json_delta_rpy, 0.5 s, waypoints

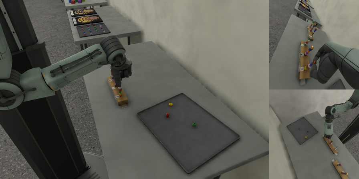R 78 352 103, 0 0 -100, -60 80 0, 2, tips 20 39 129, 25 68 130, 8 52 82, -13 49 73. Base. Camera 635 -65 594, -59 53 -61, 69 73 -3

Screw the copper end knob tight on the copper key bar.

{"arm": {"position": {"x": 1.1, "y": -2.5, "z": -4.6}, "rotation": {"roll": -0.2, "pitch": -0.1, "yaw": -31.9}, "grip": 0.00, "thumb": {"thumb_x": 4.0, "thumb_y": 19.8, "thumb_z": -10.0}, "index": {"index_x": 3.6, "index_y": -17.9, "index_z": -10.7}, "middle": {"middle_x": 0.0, "middle_y": 0.5, "middle_z": -5.3}, "ring": {"ring_x": 0.0, "ring_y": 1.3, "ring_z": -4.4}}}
